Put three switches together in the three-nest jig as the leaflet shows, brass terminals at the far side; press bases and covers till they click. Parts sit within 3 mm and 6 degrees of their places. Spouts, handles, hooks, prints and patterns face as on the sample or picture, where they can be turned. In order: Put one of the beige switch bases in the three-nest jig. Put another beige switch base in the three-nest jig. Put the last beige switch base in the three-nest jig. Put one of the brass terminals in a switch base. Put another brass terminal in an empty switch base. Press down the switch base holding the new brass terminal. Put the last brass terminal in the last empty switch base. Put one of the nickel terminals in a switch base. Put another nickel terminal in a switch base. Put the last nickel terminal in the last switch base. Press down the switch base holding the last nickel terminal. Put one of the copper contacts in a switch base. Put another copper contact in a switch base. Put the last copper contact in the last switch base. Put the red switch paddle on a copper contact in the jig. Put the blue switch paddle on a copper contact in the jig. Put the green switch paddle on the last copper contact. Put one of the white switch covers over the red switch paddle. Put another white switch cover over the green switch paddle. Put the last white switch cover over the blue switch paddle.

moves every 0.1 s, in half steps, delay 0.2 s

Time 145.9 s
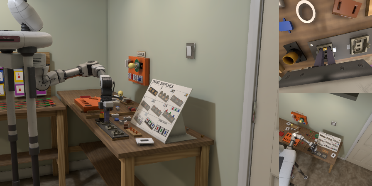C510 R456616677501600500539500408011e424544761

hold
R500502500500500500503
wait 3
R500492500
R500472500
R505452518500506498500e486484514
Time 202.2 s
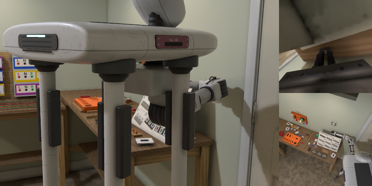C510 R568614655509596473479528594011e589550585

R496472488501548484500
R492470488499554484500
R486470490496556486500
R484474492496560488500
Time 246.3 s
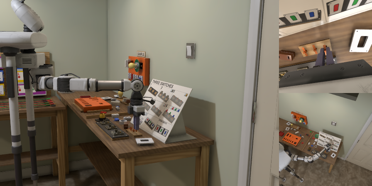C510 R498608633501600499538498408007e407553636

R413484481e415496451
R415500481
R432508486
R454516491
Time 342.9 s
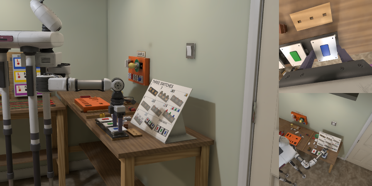C510 R475610628501600499540499408071e384553627

R500526500
R500536500
R500536500
R500532500
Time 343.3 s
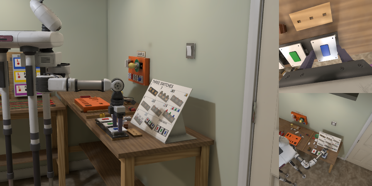C510 R475611628501600499540499408071e384553627

R500516500
R500502500
R500500500
hold
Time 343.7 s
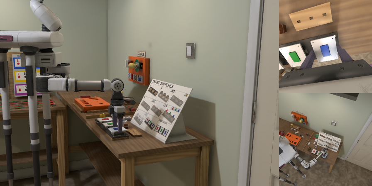C510 R475611628501600499540499408071e384553627

R500498500
hold
hold
R500498500500500502510
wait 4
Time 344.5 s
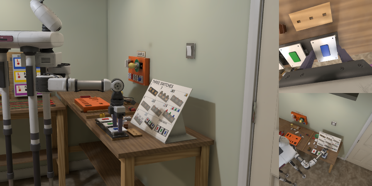C510 R475611628501600499540499408071e384553627

hold
R500490500
R500470500
R494442498
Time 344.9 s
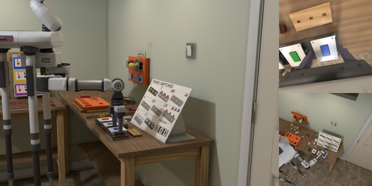C510 R475610628501600499540499408081e384552627

R486416494
R470404485502500500500
R455408479
R449428476
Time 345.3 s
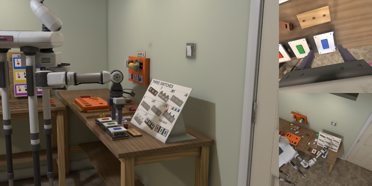C510 R472595627501600499540499408081e382545628

R459452483
R476474489
R490490496
hold
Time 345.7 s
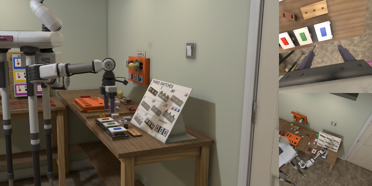C510 R463583624501600500540500408081e374540629

hold
hold
hold
hold
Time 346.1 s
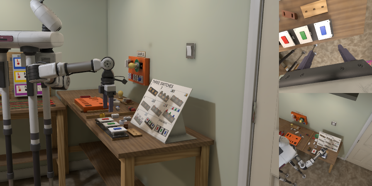C510 R463583624500600500540500408081e374540630

hold
hold
hold
hold
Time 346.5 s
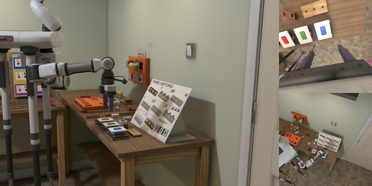C510 R463583624500600500540500408081e374540630

done
